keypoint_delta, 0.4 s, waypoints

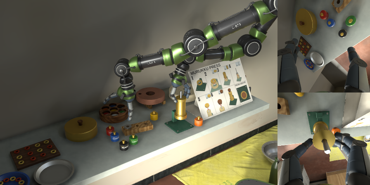R 199 871 1641, 12 99 8, 82 -14 55, 54, tips 0 -36 145, 12 36 147, -12 35 146. L -135 821 1447, -42 88 23, 77 48 -42, 126, tips 0 75 145, 12 -74 147, -12 -74 147. Base. Camera 1061, -2 45 89, 100 4 0

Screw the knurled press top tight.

R515500492532502467413498563t500492501i500506500m500508500 L500500500 B500500500
